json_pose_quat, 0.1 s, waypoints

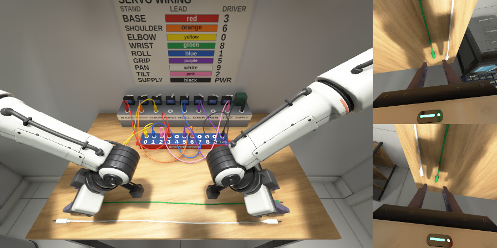R 306 -256 849, 1 -71 -71, 100 1 0, 50. L 307 313 848, 0 71 -71, -100 0 0, 50. Base. Head 0 46. Camera 151 1 1305, 70 0 -72, 0 -100 0
{"right": {"position": [0.306, -0.256, 0.849], "rotation": [0.273, 0.652, 0.655, -0.269], "gripper": 0.050}, "left": {"position": [0.307, 0.313, 0.848], "rotation": [0.270, -0.653, 0.653, 0.271], "gripper": 0.050}, "base": [0.000, 0.000, 0.000], "head": [0.001, 0.798]}

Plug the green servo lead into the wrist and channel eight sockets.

{"right": {"position": [0.306, -0.257, 0.850], "rotation": [0.267, 0.656, 0.655, -0.264]}, "left": {"position": [0.307, 0.312, 0.848], "rotation": [0.270, -0.653, 0.653, 0.270]}, "head": [0.003, 0.794]}
